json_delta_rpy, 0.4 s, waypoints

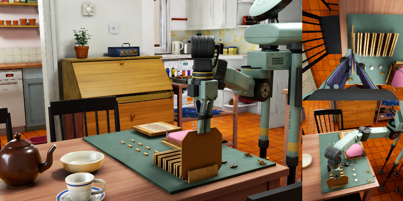R 634 535 929, 0 0 -100, 39 -92 0, 3. Base. Camera 946 1600 1199, -14 -98 -16, -99 15 -2

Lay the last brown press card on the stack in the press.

{"arm": {"position": {"x": -16.4, "y": -6.5, "z": 15.8}, "rotation": {"roll": -0.1, "pitch": -0.1, "yaw": 0.0}, "grip": 0.00}, "base": {"forward": -0.1, "left": -0.4, "turn_left": 0.0}}
